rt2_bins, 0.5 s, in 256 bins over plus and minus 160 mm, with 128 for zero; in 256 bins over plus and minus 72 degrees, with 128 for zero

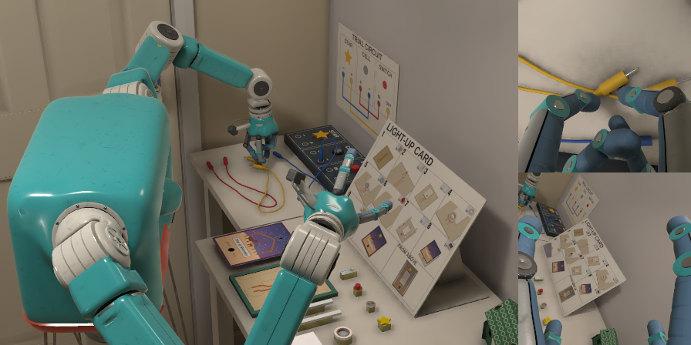R 438 -194 432, 32 94 -11, 94 -33 -12, 126, tips 0 -73 123, 72 0 123, 0 72 123, -72 0 123. L 328 667 36, 7 -3 -100, -95 30 -8, 0, tips 0 25 123, 15 0 123, 0 17 79, -15 0 123. Base. Camera 290 -1390 1159, 1 87 -50, 100 -2 -2

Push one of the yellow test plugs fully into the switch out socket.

0 128 128 128 128 128 128 0 128 128 128 128 128 128 128 128 128 128 128 128 127 128 125 128 129 128 255 128 135 128 128 128 128 128 128 128 128 128 128 128 128 128
